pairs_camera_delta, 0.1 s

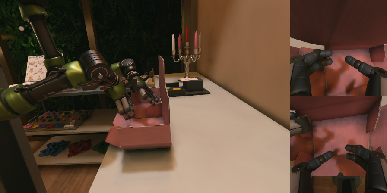R -51 66 611, 45 82 36, 1 39 -92, 29, tips 0 -22 135, 12 24 139, -12 24 139. L 45 35 693, 64 76 -8, -22 9 -97, 27, tips 0 23 129, 12 -22 131, -12 -21 131. Base. Camera 331, -8 -95 -31

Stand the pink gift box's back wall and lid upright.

R: position x=-25 y=-21 z=-31 rotation rx=+10.4 ry=-7.2 rz=+4.9 grip=+2 thumb thumb_x=+0 thumb_y=-2 thumb_z=-5 index index_x=+0 index_y=-1 index_z=-8 middle middle_x=+0 middle_y=-2 middle_z=-8 | L: position x=+1 y=+4 z=+1 rotation rx=-0.3 ry=+0.0 rz=+0.1 grip=+2 thumb thumb_x=+0 thumb_y=+0 thumb_z=+0 index index_x=+0 index_y=+0 index_z=+0 middle middle_x=+0 middle_y=-3 middle_z=+2 | base forward=+0 left=+0 turn_left=+0.0
